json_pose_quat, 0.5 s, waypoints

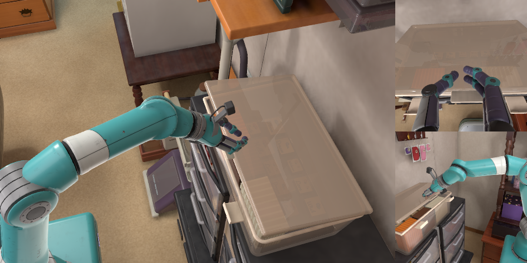R 568 136 233, 79 1 -62, 1 -100 0, 8, tips 0 -12 122, 10 11 123, -10 11 123. Camera 345 -304 946, 16 55 -82, 96 -27 1
{"arm": {"position": [0.568, 0.136, 0.233], "rotation": [0.003, -0.899, -0.005, -0.437], "gripper": 0.008, "thumb": [0.000, -0.012, 0.122], "index": [0.010, 0.011, 0.123], "middle": [-0.010, 0.011, 0.123]}}

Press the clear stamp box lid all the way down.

{"arm": {"position": [0.565, 0.136, 0.197], "rotation": [-0.002, -0.906, 0.003, -0.423]}}
